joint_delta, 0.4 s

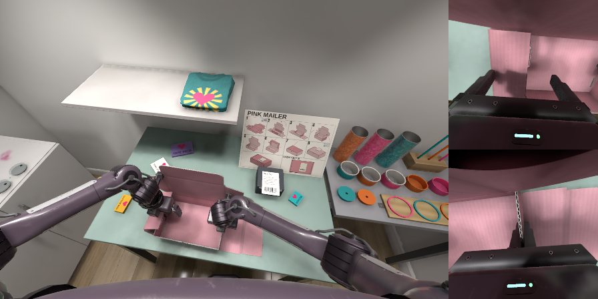R joints 25 11 -68 71 -39 -62 113, 382 10 16, 17 -3 -98, -18 -98 -1, 3. L joints 30 51 -61 94 -62 -34 103, 399 244 93, 7 -4 -100, -18 -98 3, 110. Torso joints 931. Base. Camera 125 4 837, 62 1 -78, 2 -100 0

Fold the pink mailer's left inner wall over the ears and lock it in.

R505498481479527522492501 L499470501535480467555500 T499 B500500500
